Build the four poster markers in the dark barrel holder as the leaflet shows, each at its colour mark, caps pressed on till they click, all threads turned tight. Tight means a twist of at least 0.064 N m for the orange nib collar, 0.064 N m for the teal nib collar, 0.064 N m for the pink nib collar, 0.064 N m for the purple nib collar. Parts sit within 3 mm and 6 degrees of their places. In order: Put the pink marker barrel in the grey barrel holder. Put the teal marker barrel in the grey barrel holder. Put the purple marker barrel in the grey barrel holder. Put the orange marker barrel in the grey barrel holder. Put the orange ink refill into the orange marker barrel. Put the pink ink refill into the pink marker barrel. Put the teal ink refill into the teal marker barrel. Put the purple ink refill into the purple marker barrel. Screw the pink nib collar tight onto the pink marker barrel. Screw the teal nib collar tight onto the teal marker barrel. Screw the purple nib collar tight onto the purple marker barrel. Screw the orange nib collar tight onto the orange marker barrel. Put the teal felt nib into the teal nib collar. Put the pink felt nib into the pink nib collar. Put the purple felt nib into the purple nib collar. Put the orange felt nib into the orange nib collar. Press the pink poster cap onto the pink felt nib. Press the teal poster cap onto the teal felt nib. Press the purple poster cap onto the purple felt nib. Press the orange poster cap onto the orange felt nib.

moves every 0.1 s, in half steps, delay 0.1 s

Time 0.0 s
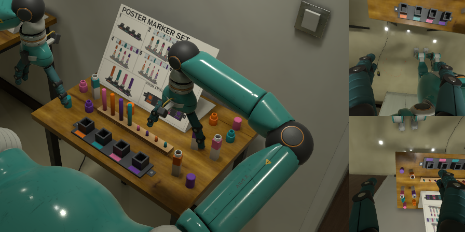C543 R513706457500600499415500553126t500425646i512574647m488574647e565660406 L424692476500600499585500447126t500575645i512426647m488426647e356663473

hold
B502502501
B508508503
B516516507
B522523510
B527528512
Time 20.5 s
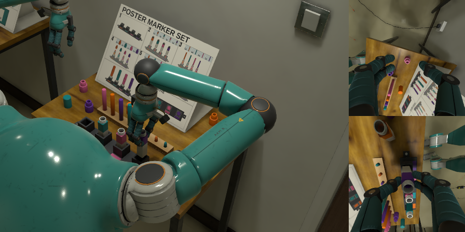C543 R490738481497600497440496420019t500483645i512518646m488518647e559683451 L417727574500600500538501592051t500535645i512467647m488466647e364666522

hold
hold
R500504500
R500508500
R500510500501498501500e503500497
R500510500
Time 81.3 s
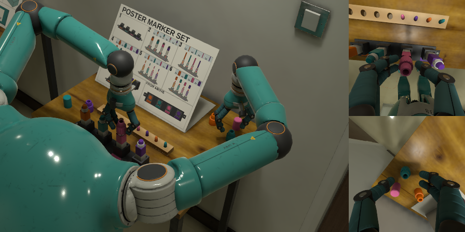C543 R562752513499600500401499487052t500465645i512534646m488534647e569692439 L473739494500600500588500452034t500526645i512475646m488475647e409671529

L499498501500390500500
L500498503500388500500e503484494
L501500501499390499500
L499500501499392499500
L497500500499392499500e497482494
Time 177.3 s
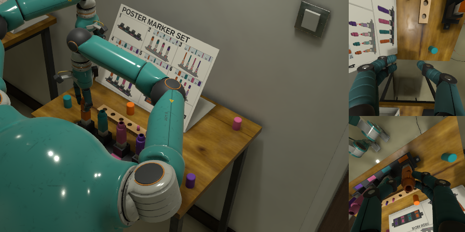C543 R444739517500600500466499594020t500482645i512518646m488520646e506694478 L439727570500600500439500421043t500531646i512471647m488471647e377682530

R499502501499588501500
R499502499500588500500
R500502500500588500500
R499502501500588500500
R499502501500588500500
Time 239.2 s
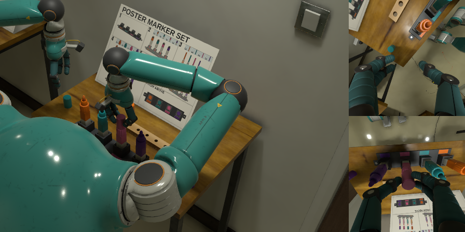C543 R474732492502599511421495561021t500481645i512517646m488521646e543682465 L422725531500600500502500400050t500534645i512467647m488467647e350676517

R500482500t500488500i500512500m500510500 L502590549501424499500e507526510
R500468500500498500500t500486500i500514500m500511500 L502586547500438500500e513524513
R508454497499490499500m500508500 L502570538500464500500
R523450491497480500500 L502548527501488499500
R559466474496458501500t500498501i500502501 L500524514
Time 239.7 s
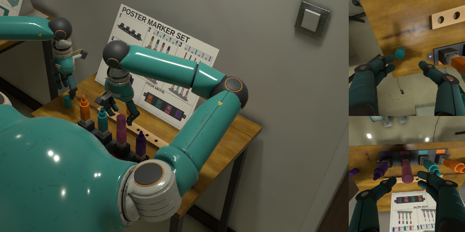C543 R475725492502599511419495558047t500468645i512531646m488532646e543678464 L423749543499600499560500420050t500534645i512467647m488467647e353684520

R597488458494440500500
R611510452493432499500 L503500500
R610526451494430497500
R601542454493428496500
R594556455493426496500e558532406
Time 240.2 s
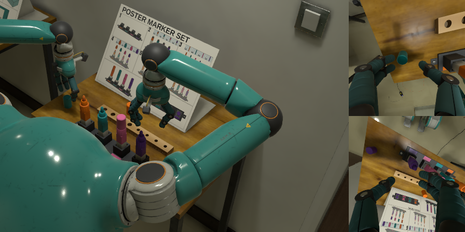C543 R499723481497600507400496509050t500466646i512533647m488533646e565683445 L423752545500600500561500421050t500534645i512467647m488467647e353685521

R582572457494426494500
R570584460496430493500
R559584463497444494500
R551574465497460497500
R541554470499480499500
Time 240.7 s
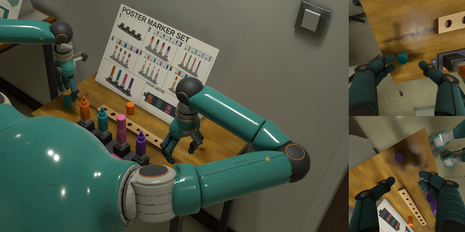C543 R520743469499600500415499447050t500466646i512533647m488533646e577693421 L423752545500600500561500421050t500534645i512467647m488467647e353685521

R531534477
R517516488
R506504497
hold
hold
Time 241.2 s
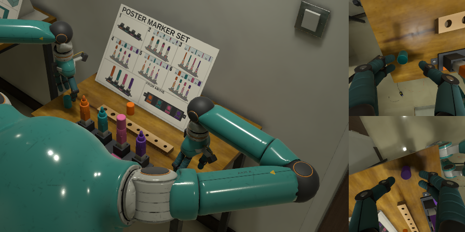C543 R527752464499600499420499440050t500466646i512533647m488533646e579694411 L423752545500600500561500421050t500534645i512467647m488467647e353685521

L493514504t500496500i500504500m500504500
L487530510t500495500i500505500m500505500
L489538509t500495500i500505500m500505500
L496536504t500495500i500505500m500505500
L499526501t500495500i500505500m500505500
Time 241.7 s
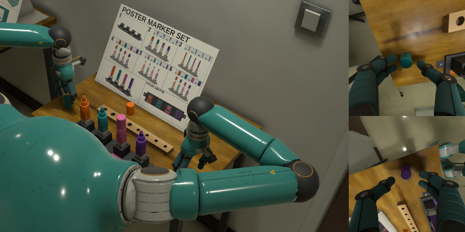C543 R527752464499600499420499440050t500466646i512533647m488533646e579694411 L421758547500600500561500421041t500529645i512472647m488472647e353686520

L500514500t500495500i500505500m500505500
L499508499t500495500i500505500m500505500
Lt500495500i500505500m500505500
Lt500495500i500505500m500505500
Lt500495500i500505500m500505500
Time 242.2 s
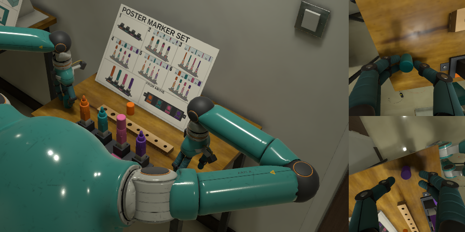C543 R527752464499600499420499440050t500466646i512533647m488533646e579694411 L421761547500600500561500421026t500522645i512479647m488479647e353688521

Lt500495500i500505500m500505500
Lt500500499i500500499m500505500
Lt500494498i500504499m500504499
Lt500484494i500512496m500511496
Lt500475488i500519493m500517492
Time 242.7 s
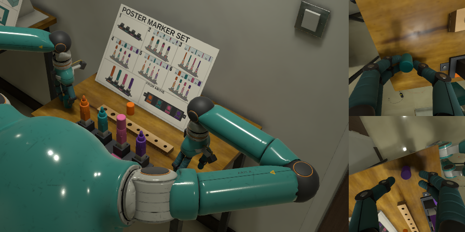C543 R527752464499600499420499440050t500466646i512533647m488533646e579694411 L421761547500600500561500421020t500519645i512481646m488483647e353688521

Lt500474487i500520492m500519491
L503496500i500521491m500520491
L507472496501500501500
L517446488
R500500500 L538428476
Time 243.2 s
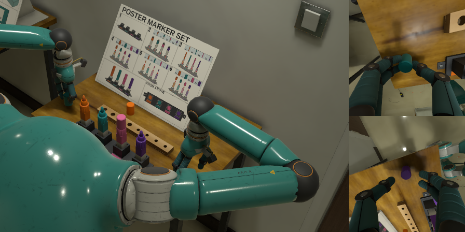C543 R527752464499600499420499440050t500466646i512533647m488533646e579694411 L422757546500600500561501420017t500517645i512482646m488483646e353687521

L560416461499500501500
L570416451500500503500
L570420445500500503500
L570424437e570476526
L569426433500500503500
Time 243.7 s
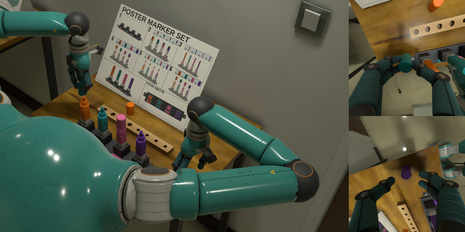C543 R527752464499600499420499440050t500466646i512533647m488533646e579694411 L439735534498600501561502420017t500517645i512482646m488483646e364683526

L567432426
L564442417499500501500
L550462415499500501500
L539482418
L526498433e547488501
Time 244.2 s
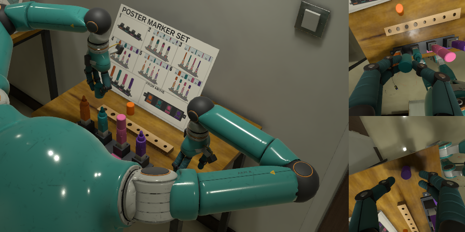C543 R527752464499600499420499440050t500466646i512533647m488533646e579695411 L455720512496600501561503421017t500517645i512482646m488483646e386676531

Re500496500 L515508453e530492498
L507508476
L501504493
L499502499499500501500
L500500500
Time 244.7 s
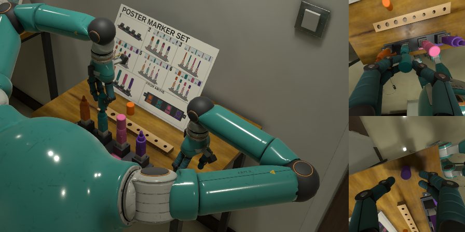C543 R527752464499600499420499440050t500466646i512533647m488533646e579694411 L458721503496600501561503421017t500517645i512482646m488483646e393675531

L500500503
L496500507501500499500
L492500511
L494502509501500499500
hold
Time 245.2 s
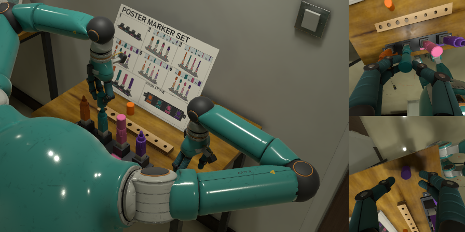C543 R527752464499600499420499440050t500466646i512533647m488533646e579694411 L457721505497600501561503421017t500517645i512482646m488483646e392675531

L500500500
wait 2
L500502500
L500506500
L499508499
L499510499
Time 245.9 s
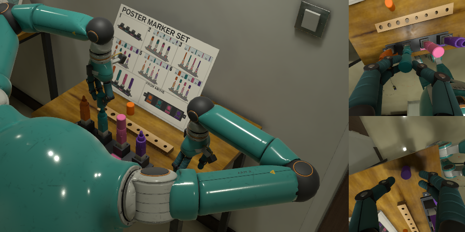C543 R527752464499600499420499440050t500466646i512533647m488533646e579694411 L457722505497600502561503421017t500517645i512482646m488483646e391675531

L500512500
L500512500
L500510500
L500510500
L500512500
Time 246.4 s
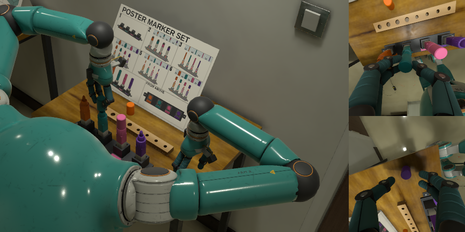C543 R527752464499600499420499440050t500466646i512533647m488533646e579694411 L457725505497600502561503421017t500517645i512482646m488483646e391677531

L500512500
L500510500
L500510500
L500512500
L500512500
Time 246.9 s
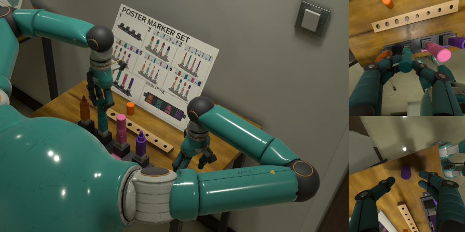C543 R527752464499600499420499440050t500466646i512533647m488533646e579694411 L457728505497600502561503421017t500517645i512482646m488483646e391679532

L500512500
L500512500t500476489m500521491
L500510500
L500510500
L500512500
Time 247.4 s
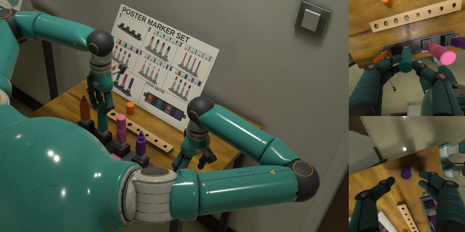C543 R527752464499600499420499440050t500466646i512533647m488533646e579694411 L457731505497600502561503421017t500517645i512482646m488483646e391681532

L500512500
L500516500
L500518500500500500500
L500500500
L499500501t500475487i500520492m500519492
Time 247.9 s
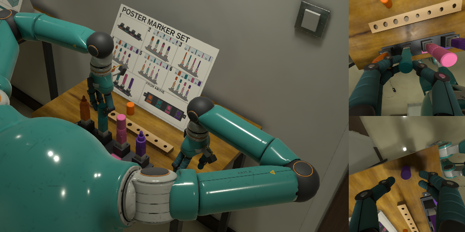C543 R527752464499600499420499440050t500466646i512533647m488533646e579694411 L457732505497600503561504421017t500517645i512483646m488484646e391681532

hold
hold
hold
hold
R503516503t500503500i500497500m500498500 Lt500479490i500518493m500517493
R503532503501500499500t500506500i500495500m500495500 L499500499t500491497i500508498m500507498
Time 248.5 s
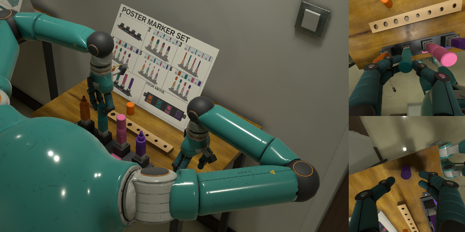C543 R527752464499600499420499440050t500466646i512533647m488533646e579694411 L457732505497600502561503421017t500517644i512482646m488483646e391681532

R501540501i500495500 Lt500501500i500499500m500499500
R501538501t500506500i500494500m500495500 Lt500502500i500498500m500498500
R501528501t500506500i500494500m500495500 L500498500t500503500i500497500m500497500
R500516500t500506500i500494500m500495500 L500494500t500503500i500497500m500497500
R500508500t500506500i500494500m500495500 L500484500t500511500i500489500m500489500
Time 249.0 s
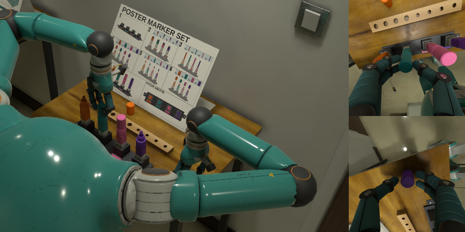C543 R528761464500600500420500440034t500475646i512525647m488526646e579699411 L457731505497600502561503421024t500520645i512479646m488480646e391681532

Rt500506500i500494500m500495500 L500472503t500513500i500488500m500487500
Rt500506500i500494500m500495500 L503460506
Rt500506500i500494500m500495500 L510458513500496500500
Rt500501499i500499499m500495500 L530484541499490499500
Rt500503499i500498499m500499500 L549518567499486499500
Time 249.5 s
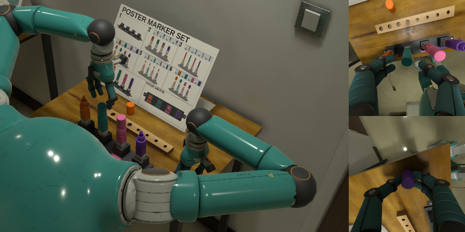C543 R528762464500600500420500440021t500481646i512519648m488520647e579699411 L459722507498600502563503422049t500534645i512467647m488467646e392677531

Rt500512495i500490496m500493497 L555544579499486499500
Rt500522491i500483494m500486495 L553556583500484497500
Rt500524488i500480492m500483493 L545570577500482497500e525530503
Rt500523489i500481493 L536578572500482497500e521532501
L526578562500484497500e516540501
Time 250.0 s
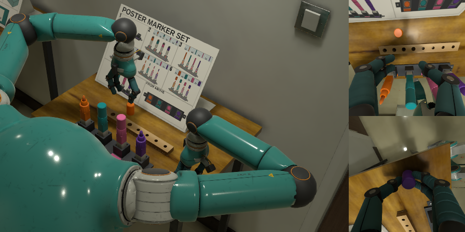C543 R528762464500600500420500440018t500484645i512518647m488519646e579699411 L472737529498600500574501433050t500534645i512467647m488467646e399685533

L518570551501488496500
L515556539503492497500
L516534530
L510518515
hold
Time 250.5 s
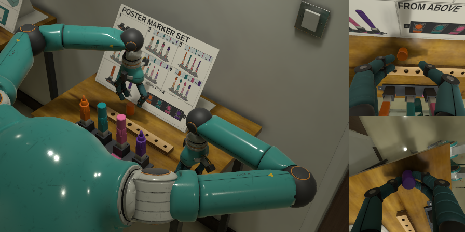C543 R528762464500600500420500440018t500484645i512518647m488519646e579699411 L477752540500600500579500439050t500534645i512467647m488467646e403693533

L500500500500500500500
L499500499
R500496500
R494472503
R486442506
R466418515
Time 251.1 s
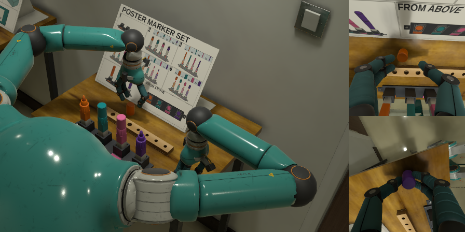C543 R527759465500600500420500440018t500484645i512518647m488519646e579698412 L477752540500600500579500439050t500534645i512467647m488467646e404693532

R448406522500500503500
R437404528t500524488i500478491m500481492
R431408530497500503500t500525488m500480492
R425410533e459458594
R421418535500498503500e450432583
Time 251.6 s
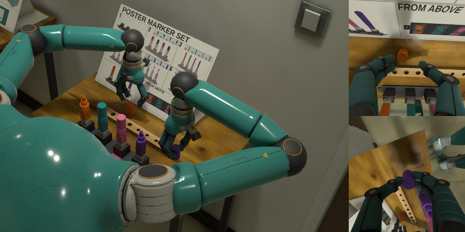C543 R513734471498600500420499440018t500484645i512518647m488518646e574690430 L477752540500600500579500439050t500534645i512467647m488467646e404693532

R418436535e446436576
R423460536
R438488529
R458504520
R479506510
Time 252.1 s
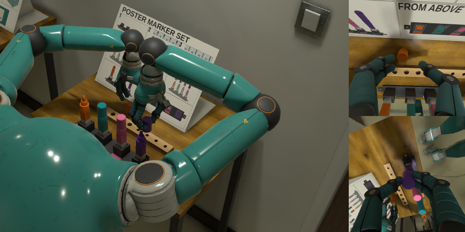C543 R493720480498600499421498439018t500484645i512518647m488518646e560679450 L477752540500600500579500439050t500534645i512467647m488467646e404694533

R494502503
hold
hold
R500502500
R501506499
R501508499
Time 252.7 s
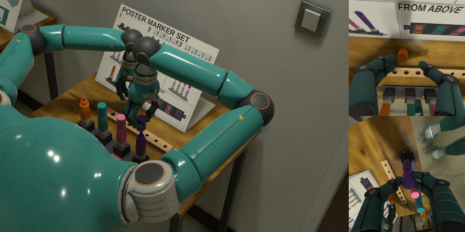C543 R490721482497600500421498439018t500484645i512518647m488518646e558679453 L477752540500600500579500439050t500534645i512467647m488467646e404694533

R501510499499500501500
R500512500
R500512500
R500510500
R500510500
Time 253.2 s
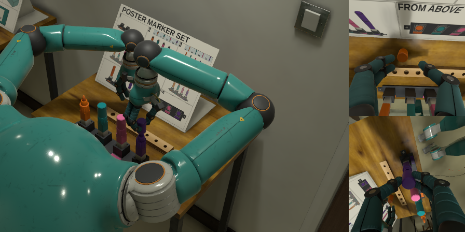C543 R490724482497600499421497439018t500484645i512518647m488518646e558681452 L477752540500600500579500439050t500534645i512467647m488467646e403694533

R500512500
R500512500
R500510500
R500510500
R500512500
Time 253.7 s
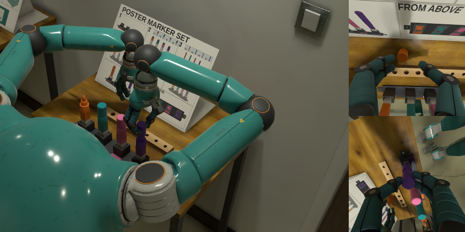C543 R490727482496600499421497439018t500484645i512518647m488518646e558683452 L477752540500600500579500439050t500534645i512467647m488467646e403694533

R500512500
R500512500
R500512500
R500510500
R500510500
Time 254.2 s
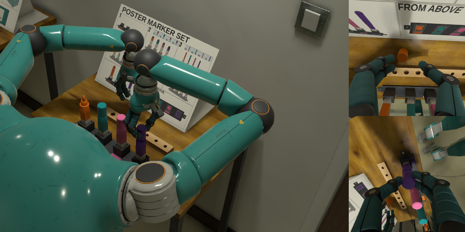C543 R490730482497600499421497439018t500484645i512518647m488518646e559685452 L477752540500600500579500439050t500534645i512467647m488467646e403694533

R500510500
R500512500
R500512500
R500516500
R500518500
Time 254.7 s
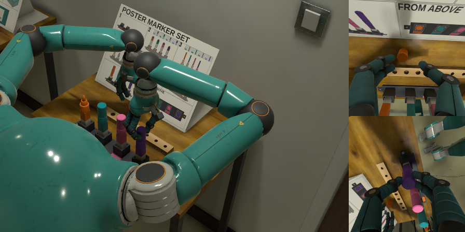C543 R490732482496600500421497439017t500484645i512518646m488518646e559686452 L477752540500600500579500439050t500534645i512467647m488467646e403694533

R500500500500500500500
hold
hold
hold
hold
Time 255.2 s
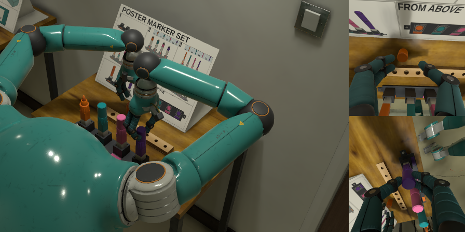C543 R490732482496600500421497439017t500484645i512518646m488518646e559686452 L477752540500600500579500439050t500534645i512467647m488467646e404694533

hold
R501502501499500499500t500521490i500482493m500485494 L494516509t500497500i500503500m500503500
R500500500t500508497i500493498m500494498 L490532516t500496500i500505500m500505500
R500500500t500499500i500501500m500501500 L493538513
Rt500498500i500502500m500502500 L497534506t500496500i500505500m500505500
R500498500t500497500i500503500m500503500 L499526501t500496500i500505500m500505500
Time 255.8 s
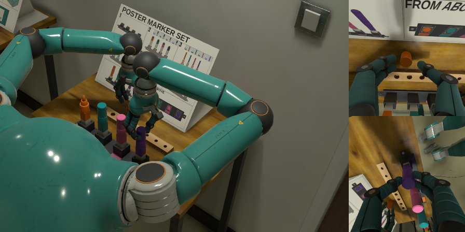C543 R490732482497600499421497439020t500483645i512519647m488519646e559686453 L476757542500600500579500439043t500531645i512471647m488470646e403696533

R500494500t500497500i500504500m500504500 L500516500t500496500i500505500m500505500
R500482500t500487500i500511500m500511500 Lt500496500i500505500m500505500
R503466500t500481500i500517500m500518500 Lt500496500i500505500m500505500
R513450496i500514500m500513500 Lt500496500i500505500m500505500
R530440487e518462473 Lt500496500i500505500m500505500
